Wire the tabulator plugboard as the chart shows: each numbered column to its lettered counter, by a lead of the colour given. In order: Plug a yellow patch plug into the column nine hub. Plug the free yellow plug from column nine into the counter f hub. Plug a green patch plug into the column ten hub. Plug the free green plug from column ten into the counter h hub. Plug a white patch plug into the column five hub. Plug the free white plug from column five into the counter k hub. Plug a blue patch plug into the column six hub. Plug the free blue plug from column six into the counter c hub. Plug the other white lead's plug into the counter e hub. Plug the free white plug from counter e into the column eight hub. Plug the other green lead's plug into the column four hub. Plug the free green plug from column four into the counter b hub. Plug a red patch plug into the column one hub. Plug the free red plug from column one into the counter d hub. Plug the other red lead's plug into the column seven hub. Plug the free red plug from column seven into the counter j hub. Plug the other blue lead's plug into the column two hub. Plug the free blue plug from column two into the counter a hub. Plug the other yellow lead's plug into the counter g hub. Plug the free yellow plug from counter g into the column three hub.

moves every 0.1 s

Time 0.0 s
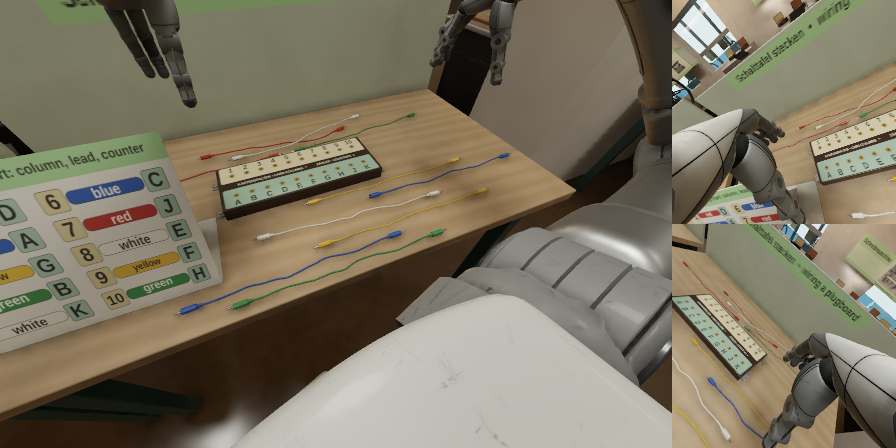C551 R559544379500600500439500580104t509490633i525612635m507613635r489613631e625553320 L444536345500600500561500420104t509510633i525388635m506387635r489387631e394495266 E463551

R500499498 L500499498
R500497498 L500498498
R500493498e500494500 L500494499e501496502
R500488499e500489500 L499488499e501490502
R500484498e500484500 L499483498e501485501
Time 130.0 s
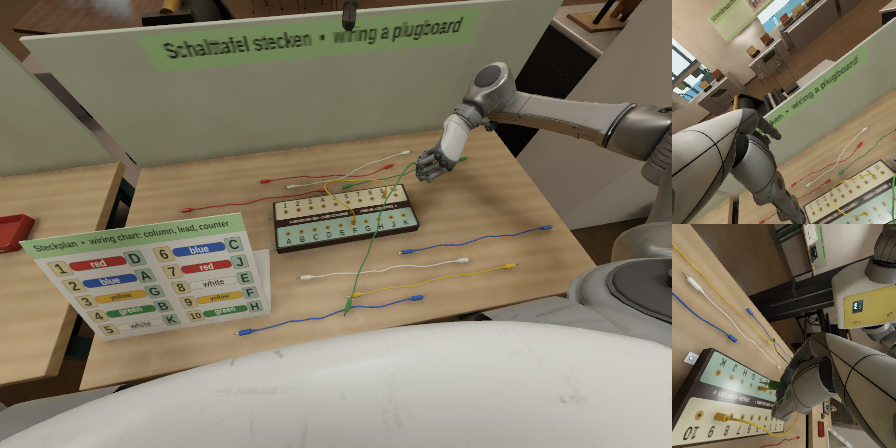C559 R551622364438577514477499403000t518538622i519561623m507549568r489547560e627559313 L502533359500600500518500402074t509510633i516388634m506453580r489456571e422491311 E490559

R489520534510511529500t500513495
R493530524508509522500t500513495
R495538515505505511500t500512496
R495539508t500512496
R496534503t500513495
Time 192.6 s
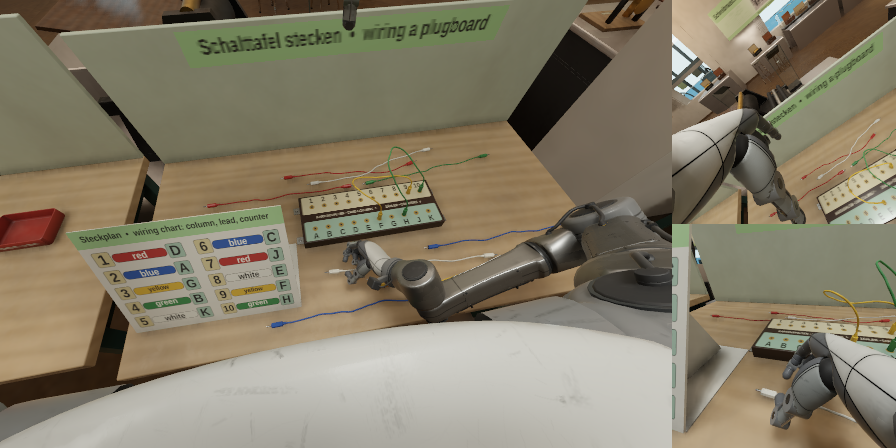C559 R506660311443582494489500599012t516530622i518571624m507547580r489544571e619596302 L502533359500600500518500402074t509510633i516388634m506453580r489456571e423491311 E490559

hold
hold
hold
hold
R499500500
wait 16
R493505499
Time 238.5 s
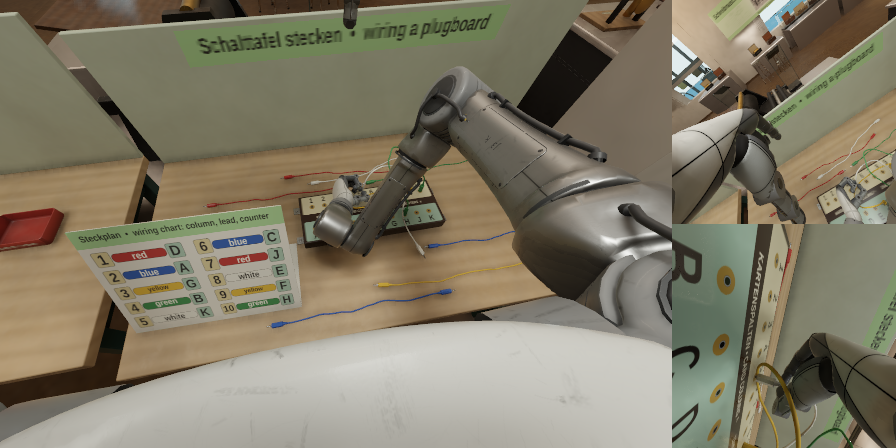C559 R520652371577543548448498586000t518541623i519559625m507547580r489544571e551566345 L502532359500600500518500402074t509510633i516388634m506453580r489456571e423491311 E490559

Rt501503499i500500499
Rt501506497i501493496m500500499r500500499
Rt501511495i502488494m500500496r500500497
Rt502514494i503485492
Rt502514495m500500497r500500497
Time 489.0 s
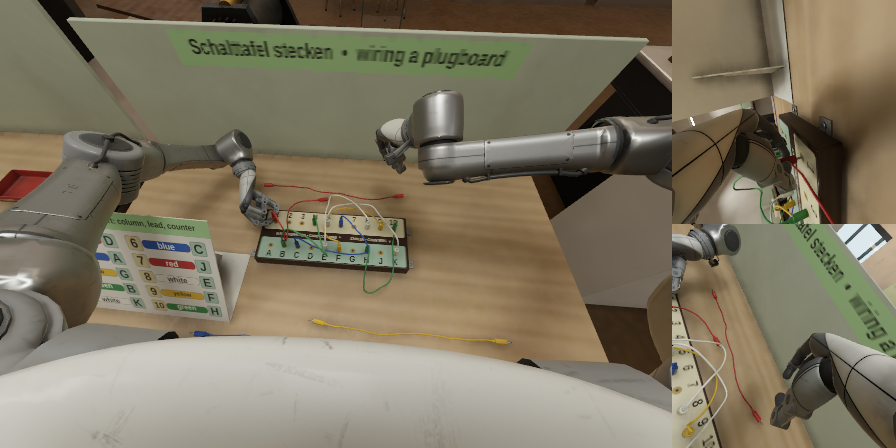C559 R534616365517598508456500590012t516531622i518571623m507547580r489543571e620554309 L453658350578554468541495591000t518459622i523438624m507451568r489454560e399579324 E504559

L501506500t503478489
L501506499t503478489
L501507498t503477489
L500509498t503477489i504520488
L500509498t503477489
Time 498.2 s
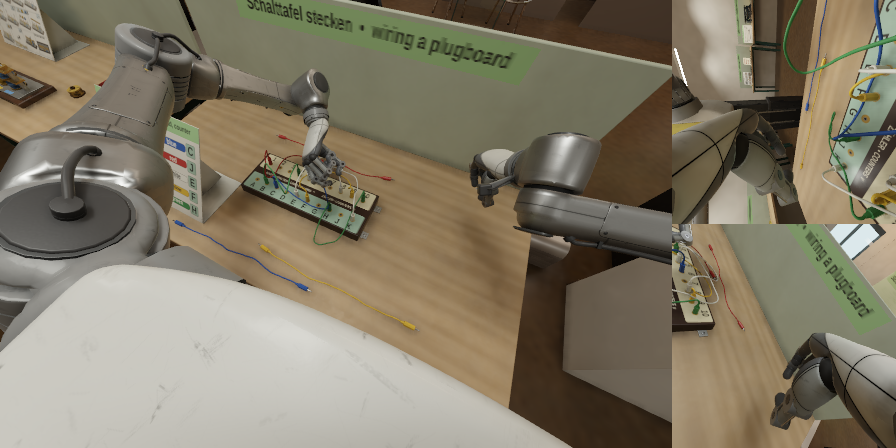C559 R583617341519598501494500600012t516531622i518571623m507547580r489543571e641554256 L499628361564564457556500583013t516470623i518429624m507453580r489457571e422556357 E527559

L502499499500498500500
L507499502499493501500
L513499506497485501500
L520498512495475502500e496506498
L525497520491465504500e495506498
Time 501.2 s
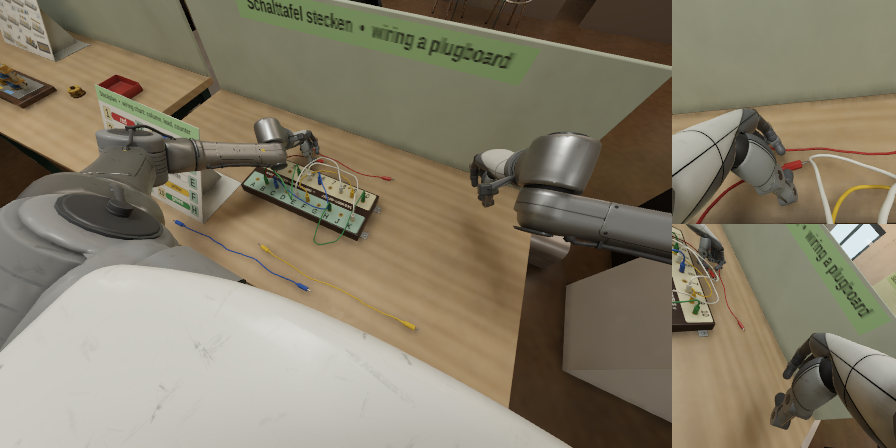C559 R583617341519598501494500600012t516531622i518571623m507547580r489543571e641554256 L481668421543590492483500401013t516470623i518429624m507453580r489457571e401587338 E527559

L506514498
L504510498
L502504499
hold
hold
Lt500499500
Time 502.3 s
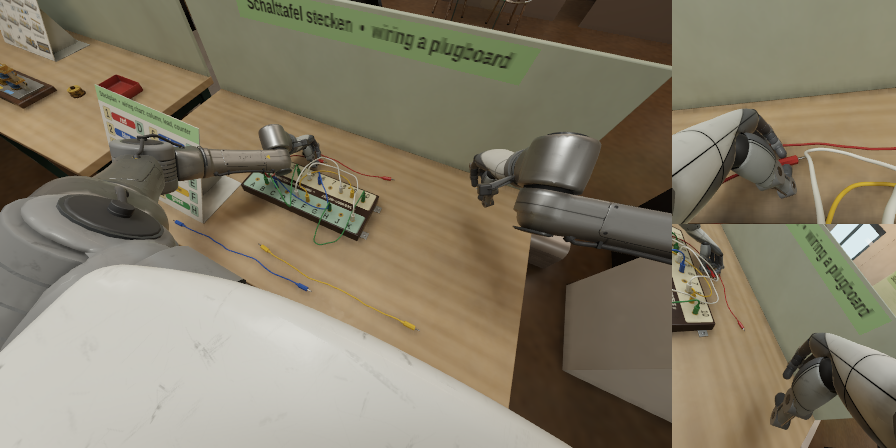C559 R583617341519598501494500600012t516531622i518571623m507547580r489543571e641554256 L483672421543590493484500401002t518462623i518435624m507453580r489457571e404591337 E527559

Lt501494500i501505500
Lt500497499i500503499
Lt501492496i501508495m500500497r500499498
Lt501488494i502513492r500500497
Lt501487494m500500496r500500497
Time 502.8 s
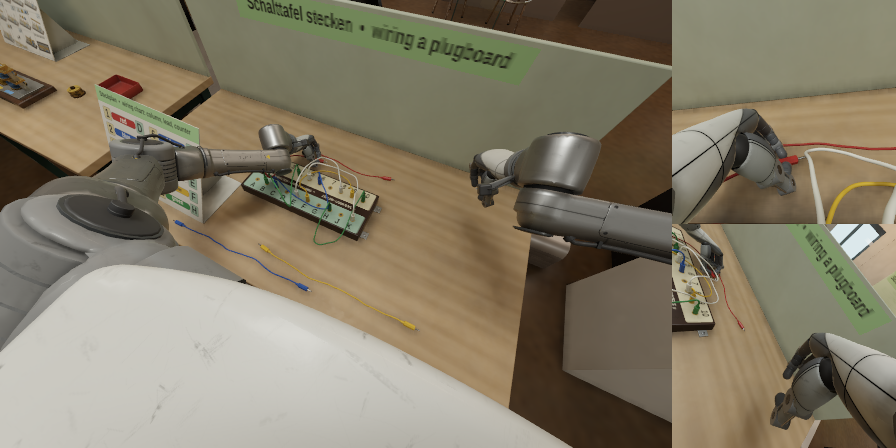C559 R583617341519598501494500600012t516531622i518571623m507547580r489543571e641554256 L482672421543590493484500401000t518460622i519437623m507453577r489456568e404591337 E527559

Lt501487495i502512494m500500497r500500497
Lt501487495m500500497r500500497
Lt501487495m500500497r500500497
Lt501487495m500500497r500499497
Lt501487495m500500497r500499497
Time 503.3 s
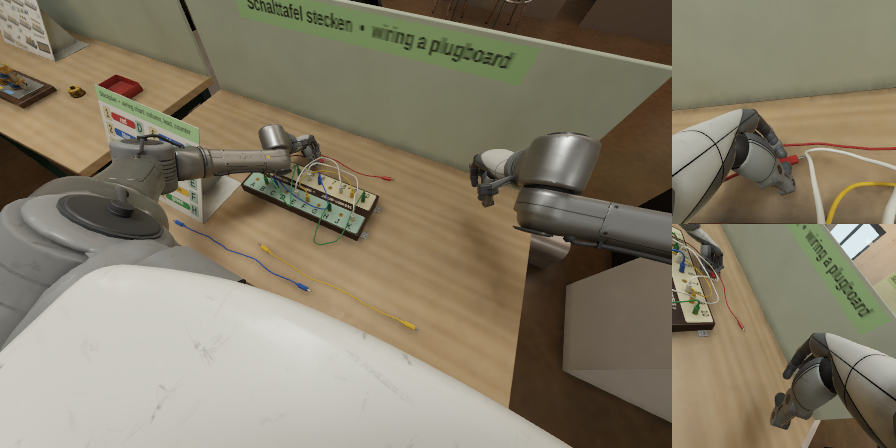C559 R583617341519598501494500600012t516531622i518571623m507547580r489543571e641554256 L483672421543590493484500401000t518460622i519437623m507453572r489456564e404591337 E527559

L500493498t501487495m500500497r500499497
L500485498t501487495m500500497
L499475497500500501500t501487495m500499497r500499498
L500467496500501501500t501487495r500498499
L499457495501503505500t501487495
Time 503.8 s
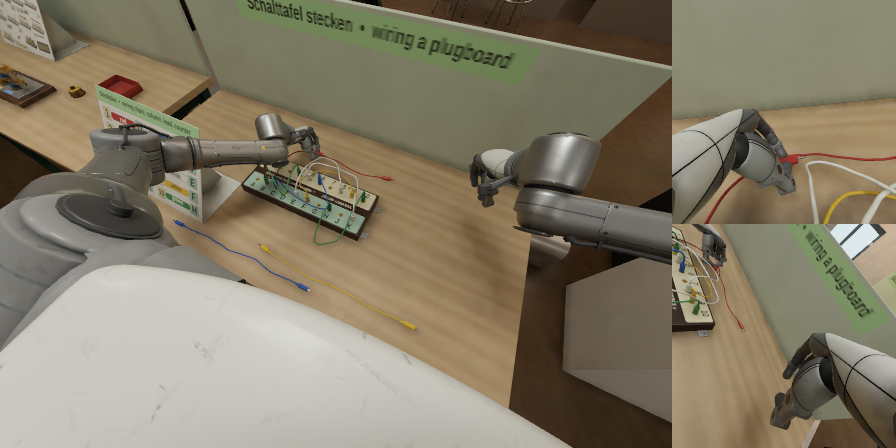C559 R583617341519598501494501600012t516531622i518571623m507547580r489543571e641554256 L482660420542591493483500401000t518459622i519437623m507452568r489454560e400586337 E527559

L499450493502507510500t501487495e490455514
L499444491503510515500t501487495
L498441489504511518500t501487495
L496443484505513520500t501487495
L493449477507514523500t501487495
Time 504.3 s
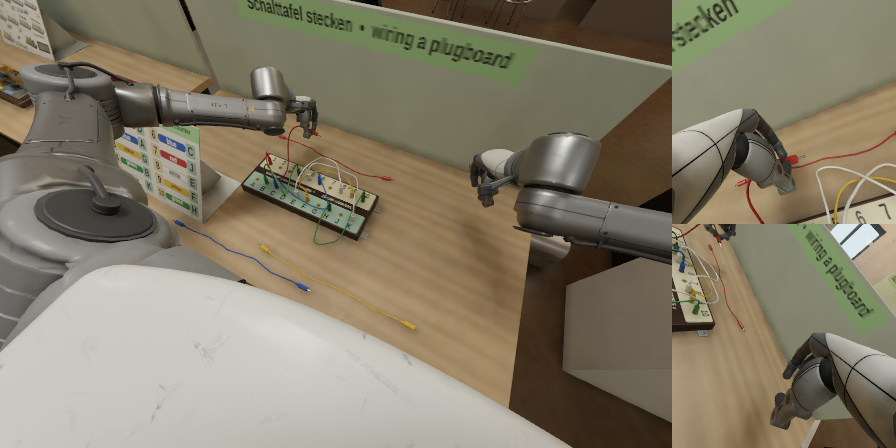C559 R583617341519598501494501600012t516531622i518571623m507547580r489543571e641554256 L479632415512599497465501406000t518459622i519437623m507452568r489453560e394561342 E527559

L489459471509515524500t501487495
L486471465510516524500t501487495
L482483460511516524500t501487495e489479493
L480493457513516523500t501487495
L480499457514516522500t501487495
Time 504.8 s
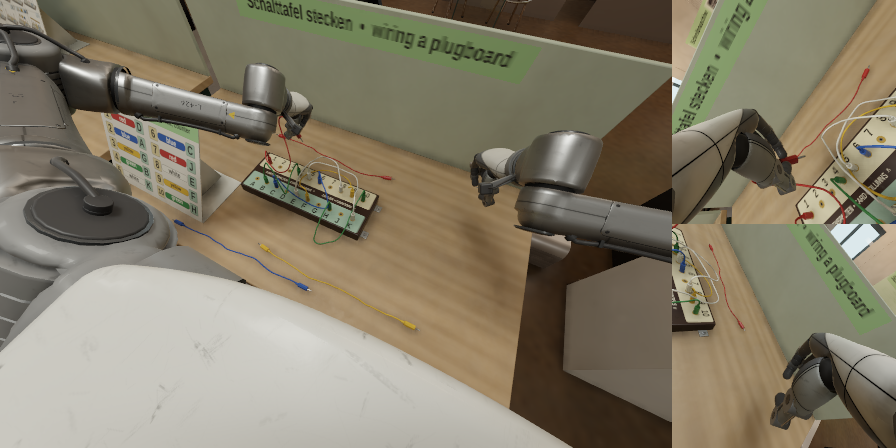C559 R583616341519598501494501600012t516531622i518571623m507547580r489543571e641554256 L469620397472593522440501420000t518459622i519437623m507452568r489453560e387547338 E527559

L481503460515516521500t501487495
L483506465517515521500t501487495
L487508469518515519500t501487495
L489514475519515518500t501487495
L491522480519514516500t501487495
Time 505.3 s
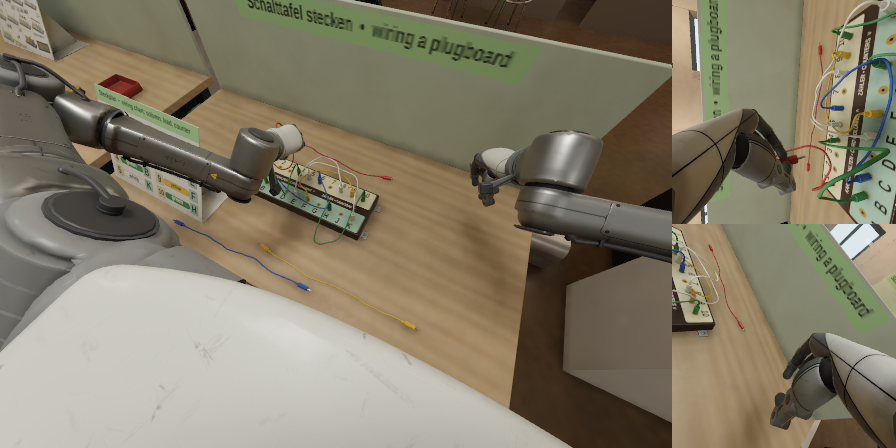C559 R583616342519598501494500600012t516531622i518571623m507547580r489543571e641554256 L460624383455567560420500440000t518459622i519437623m507452568r489453560e382553333 E527559

L494531485514511512500t501487495e503529498
L496539490t501487495e506528500
L498539494502502502500t501487495e507525501
L499532496t501487495i502513494
L500520497t501487495
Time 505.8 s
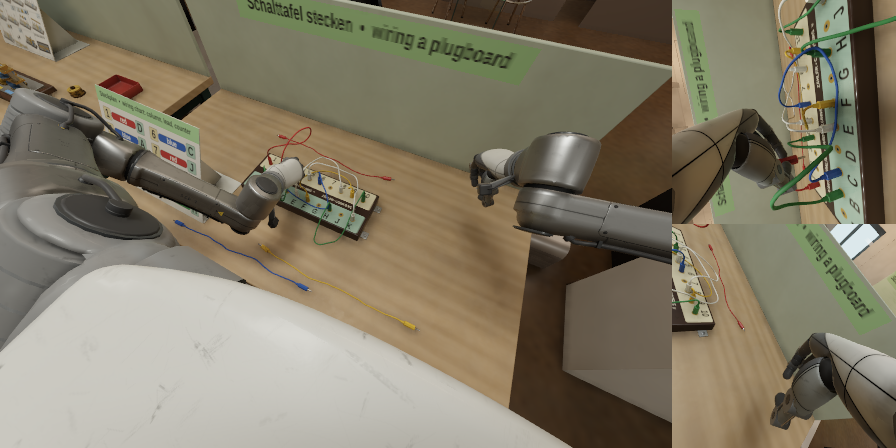C559 R583617341519598501494501600012t516531622i518571623m507547580r489543571e641554256 L459642379455557569416499446000t518459622i519437623m507452568r489453560e384567332 E527559

L500508498t501487495
Lt501487495
Lt501487495
Lt501487495
Lt501487495
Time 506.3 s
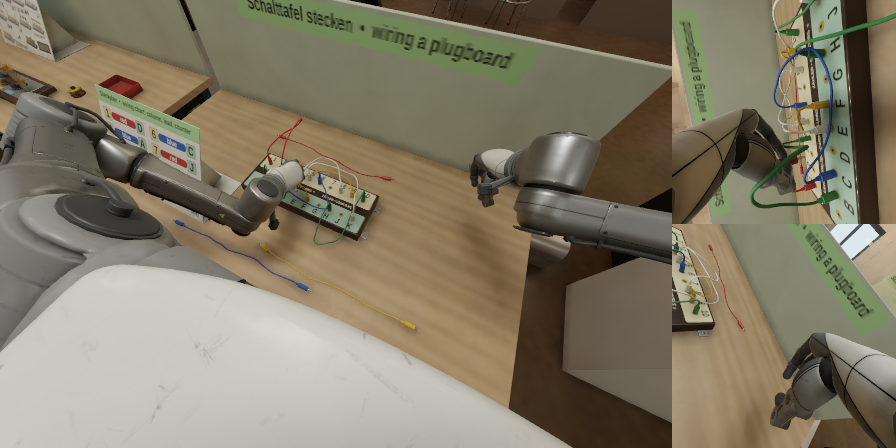C559 R583617342519598501494500600012t516531622i518571623m507547580r489543571e641554256 L459643379455557569416499446000t518459622i519437623m507452568r489453560e384569332 E527559

Lt501487495
L501499499t501486495
Lt501486495
Lt501486494
Lt502486494i503514493
Lt502486494
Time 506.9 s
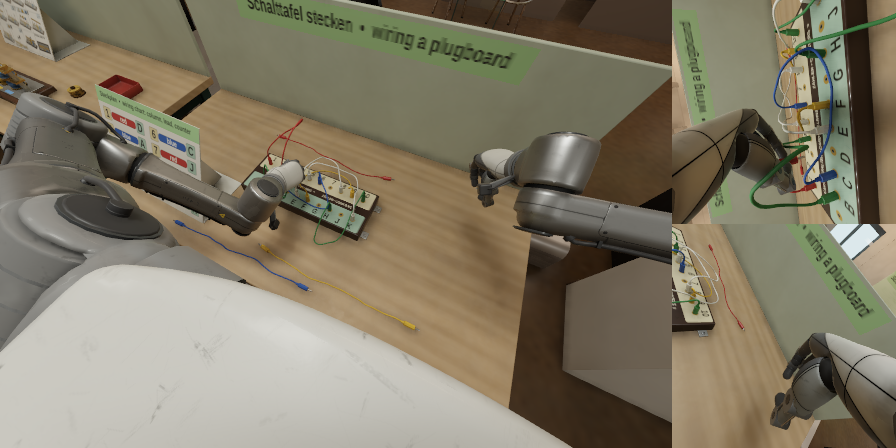C559 R583617341519598501494500600012t516531622i518571623m507547580r489543571e641554256 L459643380455557569416499446000t518459622i519437624m507452568r489453560e384569332 E527559

Lt501486494
L500501500501500500500t501486494
L500505503503500500500t501486494
L499509504503500501500t501486494
L499511503503500501500t501486494
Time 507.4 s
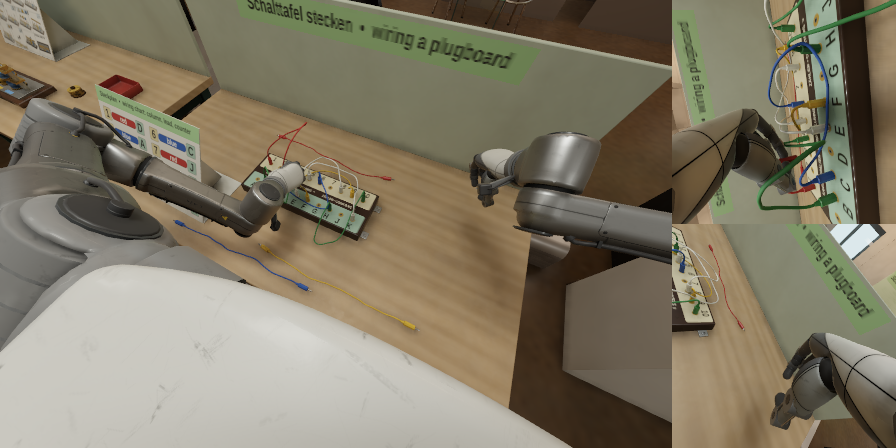C559 R583617342519598501494500600012t516531622i518571623m507547580r489543571e641554256 L458646381455555571416501446000t518459622i520437624m507452568r489453560e385571332 E527559

L500511502t501486494
L500512500t501486494
L500513499t501486494
L500514498t501486494
L500512498t501486494
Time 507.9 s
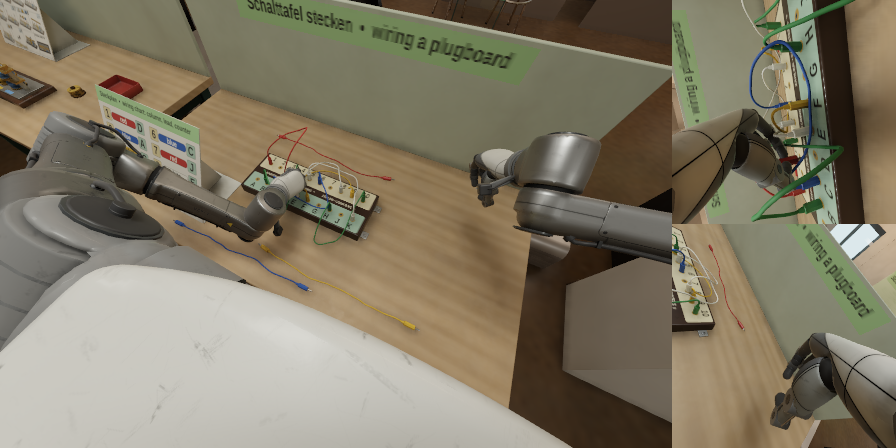C559 R583617341519598501494500600012t516531622i518571623m507547580r489543571e641554256 L458654382455554571416501446000t518459622i520437624m507452568r489453560e387577331 E527559

L500507499t501486494
L500503498t501486494
L500501496t501486494
L500500495t501486494e502500502
L499500494t501486494e503500502
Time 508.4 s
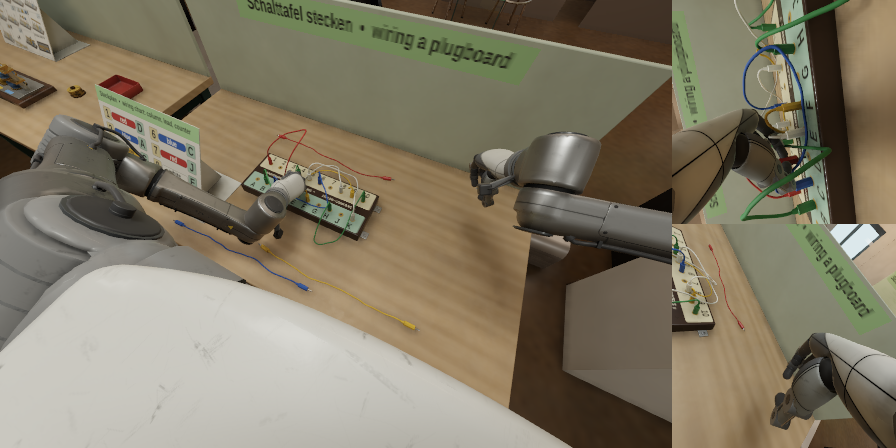C559 R583617341519598501494500600012t516531622i518571623m507547580r489543571e641554256 L458655381455554571416501446000t518459622i520437624m507452568r489453560e387578331 E527559

L499499495t501486494
Lt501486494
L500499498t501486494
Lt501486494
Lt501486494
L500499498502500499500t501486494
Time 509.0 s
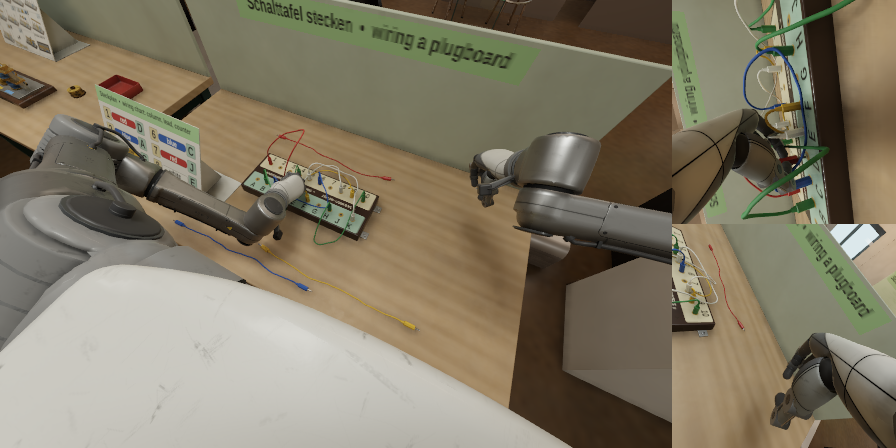C559 R583617341519598501494500600012t516531622i518571623m507547580r489543571e641554256 L458655380455554571416501446000t518459622i520437624m507452568r489453560e387578331 E527559

L500499498505500497500t501486494
L500499497505500497500t501486494
Lt501486494
L500501498t501486494
L500503499t501486494
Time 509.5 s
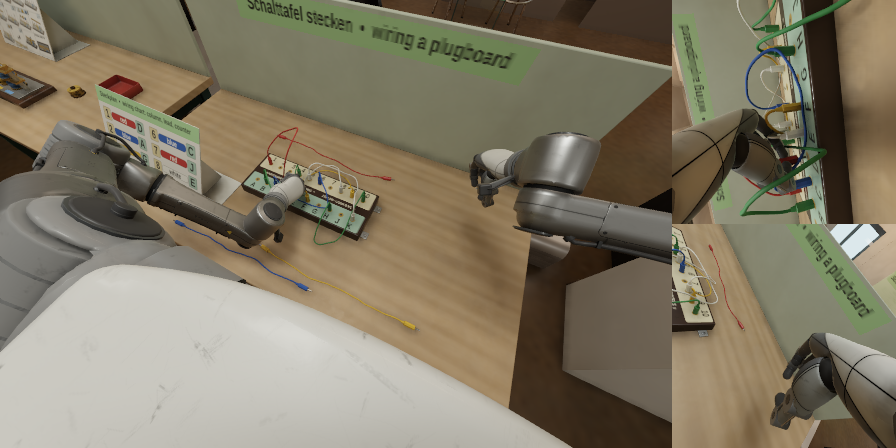C559 R583617341519598501494500600012t516531622i518571623m507547580r489543571e641554256 L458656380456552573416507446000t518459622i520437624m507452568r489453560e387580330 E527559

L500504499t501486494
L500503499t501486494
L500502498t501486494
Lt501486494
Lt501486494
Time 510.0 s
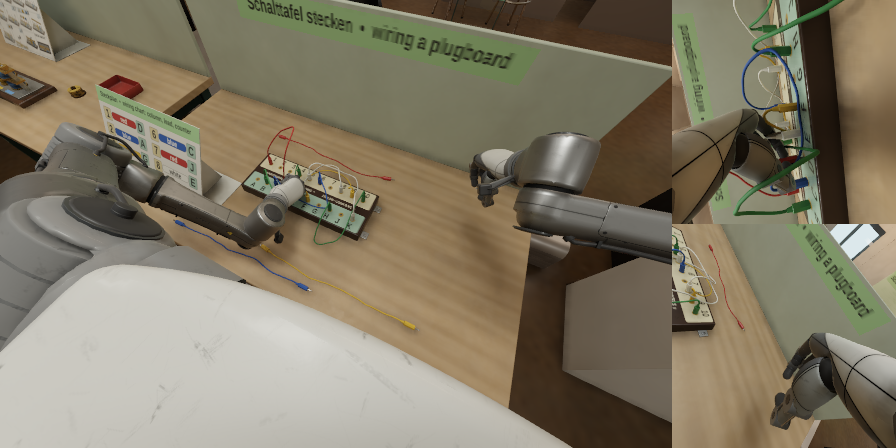C559 R583617342519598501494500600012t516531622i518571623m507547580r489543571e641554256 L458657380457552574416507446000t518459622i520437624m507452568r489453560e387581330 E527559

Lt501486494
Lt501486494
Lt501486494
L500501499t502484493i502516492
L500502499t502479490i503521488
L500503499t503478490
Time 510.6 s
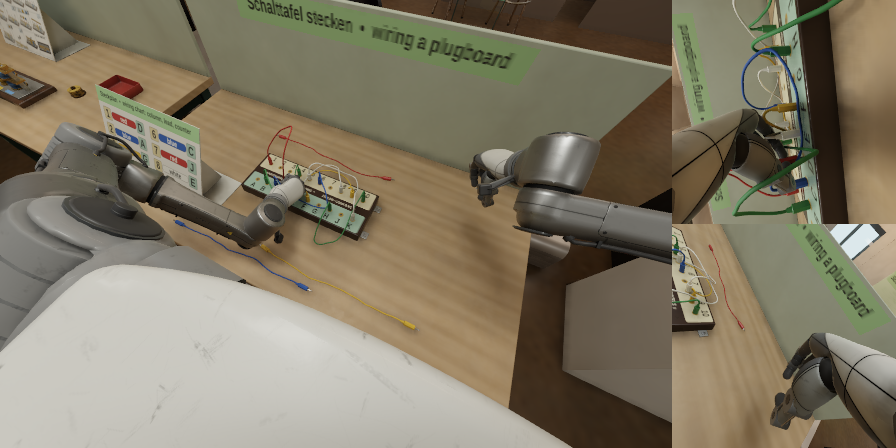C559 R583617342519598501494500600012t516531622i518571623m507547580r489543571e641554256 L458657380457552574416507446000t518459622i519438623m507452568r489453560e387581330 E527559

L500505499t502478490
L500507499t503478490
L500509499t503478489
L500510498t503478489
L500510498t503477489
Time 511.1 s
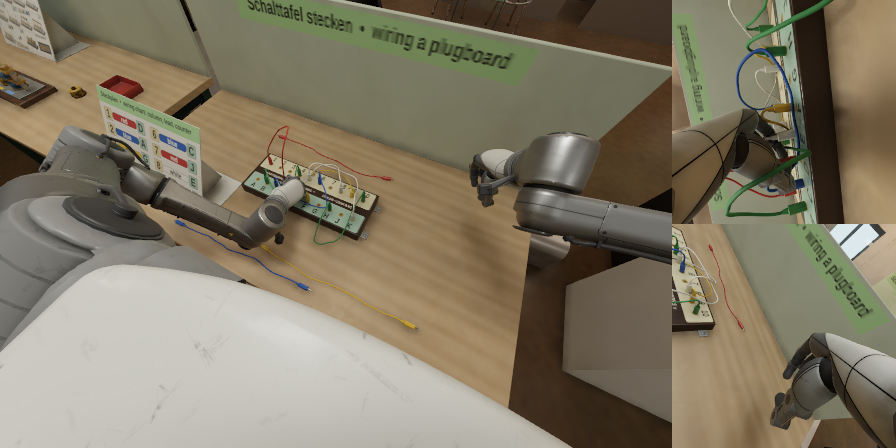C559 R583617342519598501494500600012t516531622i518571623m507547580r489543571e641554257 L458659380457552574416508446000t518459622i520438623m507452568r489453560e388582331 E527559

L500511499t503477489
Lt503477489
Lt503477489
L499504498t503477489
L499502498t503477489
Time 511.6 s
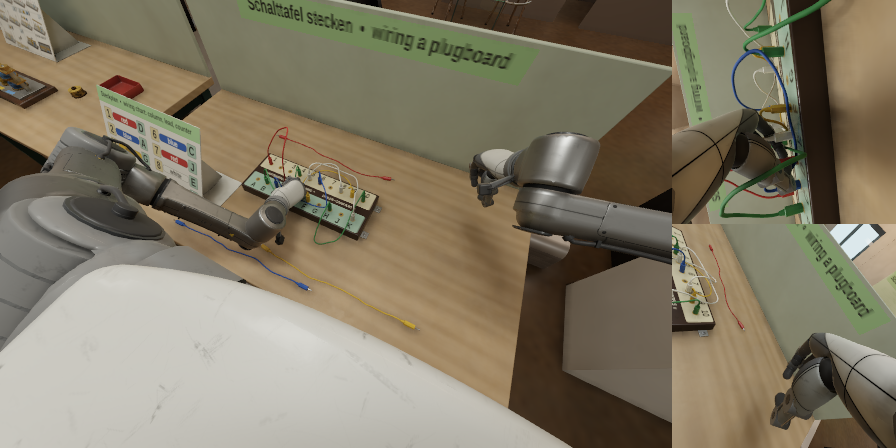C559 R583617342519598501494500600012t516531622i518571623m507547580r489543571e641554257 L458660380457553573416508446000t518460622i520438623m507451568r489453560e388583330 E527559

L500502499t503477489
Lt503477489
Lt503477489
Lt503477489
L500499499500500500500t503477489
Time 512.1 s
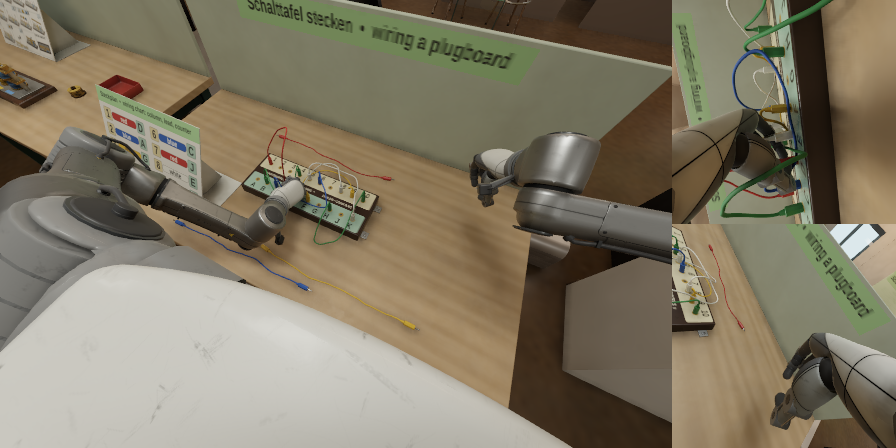C559 R583617342519598501494500600012t516531622i518571623m507547580r489543571e641554257 L458660380457553573416508446000t518460622i520438623m507451568r489453560e388582330 E527559

Lt503477489
Lt503477489
Lt502477489
L500499499500500500500t502477489
Lt502477489
Lt502477489
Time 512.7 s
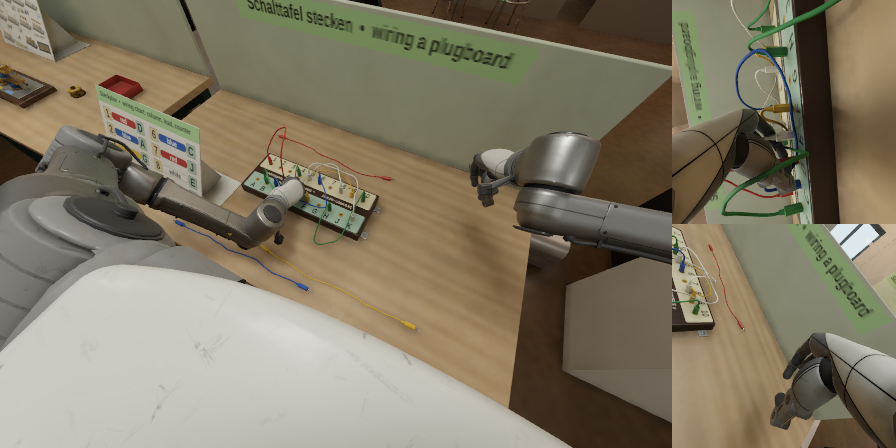C559 R583617342519598501494500600012t516531622i518571623m507547580r489543571e641554256 L458659380458554573417508446000t518459622i520438623m507452568r489453560e387582329 E527559

Lt502477489
Lt502477489
Lt502481491i503518490m500500501r500501501
Lt500493496i500507496m500501505r500502505
Lt499506499i499495500m500502508r500503507
Lt499509500i499491501m499500507r500501506
Lt499510501i499490501m499500508r500501506
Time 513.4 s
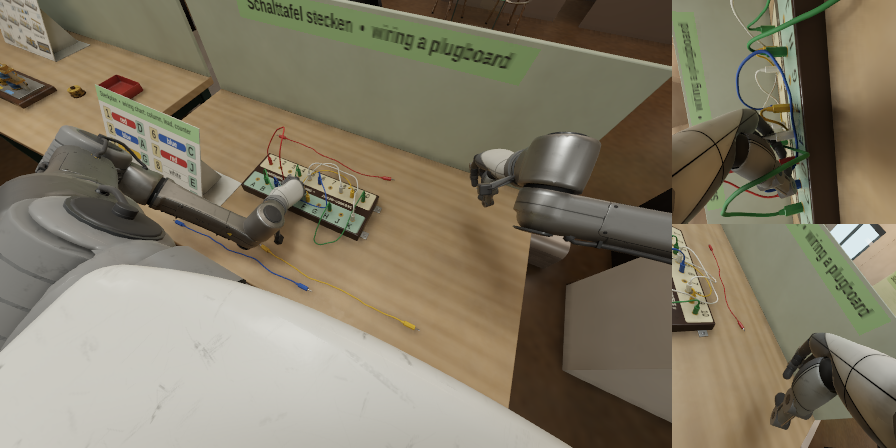C559 R583617342519598501494500600012t516531622i518571623m507547580r489543571e641554256 L458659380458554573417509446005t517464622i518434623m507453576r489456567e387582329 E527559

Lt499508501i499492501m499499507
Lt499506500i499495500m500500506
hold
L502495497501500503500t500500499i500500499m500500499
L504487496502500504500t501494499i501506498m500500497r500500499
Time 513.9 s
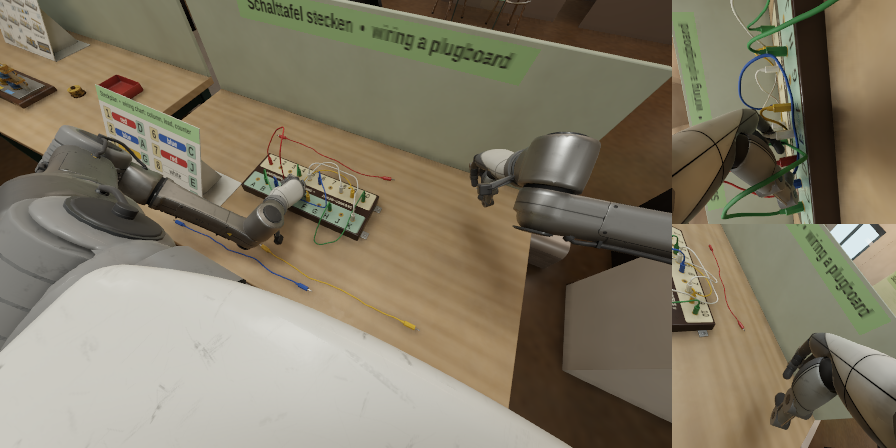C559 R583617342519598501494501600012t516531622i518571623m507547580r489543571e641554256 L458659379458553573416508446016t516472622i517426623m507453583r489457571e387581330 E527559

L509475497t501488498i502511497m500501496r500500497
L513465499t501483496i502515495m500500496
L519459507t499503501i499497502m500499500r500500502e506486512
L526457517m500499502r500500503e513485518
L532460527498498498500m500500502e519488521
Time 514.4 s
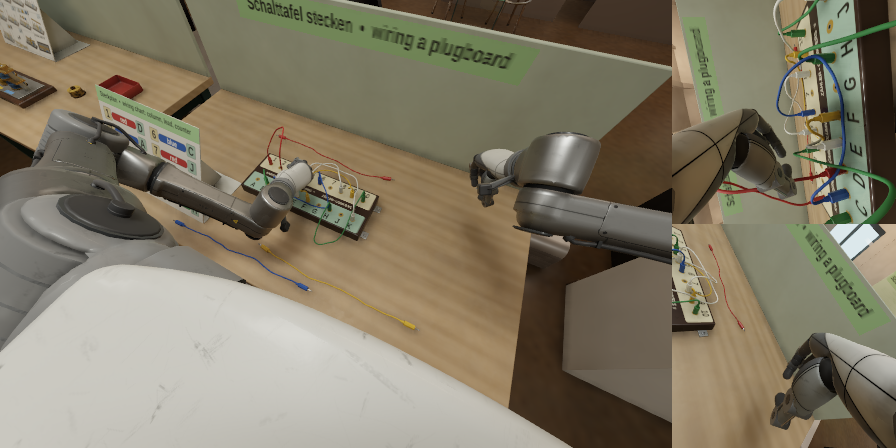C559 R583617342519598501494500600012t516531622i518571623m507547580r489543571e641554256 L466641383457552574416507446007t517466621i518432623m507453580r489457571e389576334 E527559

L537466533494496495500e524490523
L542472535490493491500e531492526
L546476534486491488500
L549482531484490485500
L552485528483489483500
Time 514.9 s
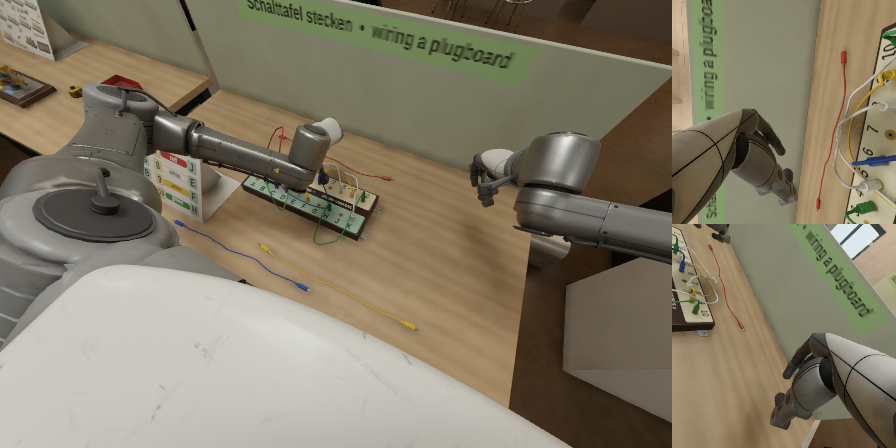C559 R583617341519598501494501600012t516531622i518571623m507547580r489543571e641554256 L489629400458572555426508434012t516469622i518429624m507453580r489457571e405572347 E527559

L553490525483489482500e545503520
L554493524484489482500e546504517
L554497521484489480500e545508513
L552501518484488478500
L545507513485488477500
